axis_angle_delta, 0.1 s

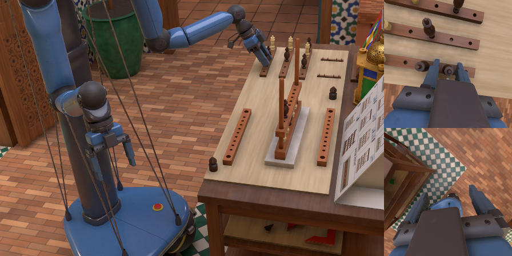R 417 -358 968, 27 -11 -96, -39 -92 0, 94. L 429 538 896, 51 15 -85, 29 -96 0, 39. Base. Camera 1334 -1190 1890, -50 66 -55, 83 56 -8

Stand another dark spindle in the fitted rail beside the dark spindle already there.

right position: 0.0 0.0 0.0
left position: 0.1 0.1 -0.1
base: 0.0 0.0 0.0
